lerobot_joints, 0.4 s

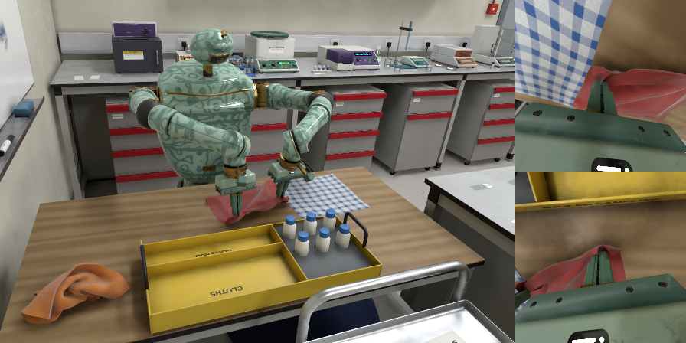R joints 118 4 -109 59 -102 90 16, 659 -26 842, 11 3 -99, 17 -99 -1, 2. L joints 118 26 -108 75 -98 106 23, 579 150 841, -25 -6 -97, 19 -98 1, 2. Torso joints 167. Base. Camera 1590 -311 1462, -84 31 -44, 32 94 5
{"right_j1.pos": 117.7, "right_j2.pos": 4.3, "right_j3.pos": -108.9, "right_j4.pos": 59.1, "right_j5.pos": -102.0, "right_j6.pos": 89.5, "right_j7.pos": 16.2, "right_grip.pos": 2, "left_j1.pos": 117.8, "left_j2.pos": 25.5, "left_j3.pos": -107.7, "left_j4.pos": 75.4, "left_j5.pos": -98.1, "left_j6.pos": 106.0, "left_j7.pos": 23.0, "left_grip.pos": 2, "t1.pos": 166.5, "forward.pos": 0.0, "left.pos": 0.0, "turn_left.pos": 0.0}

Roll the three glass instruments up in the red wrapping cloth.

{"right_j1.pos": 117.1, "right_j2.pos": 3.5, "right_j3.pos": -109.2, "right_j4.pos": 57.1, "right_j5.pos": -101.6, "right_j6.pos": 90.0, "right_j7.pos": 14.8, "right_grip.pos": 3, "left_j1.pos": 117.3, "left_j2.pos": 25.4, "left_j3.pos": -107.7, "left_j4.pos": 74.7, "left_j5.pos": -98.0, "left_j6.pos": 105.8, "left_j7.pos": 22.6, "left_grip.pos": 3, "t1.pos": 166.6, "forward.pos": 0.0, "left.pos": 0.0, "turn_left.pos": 0.0}
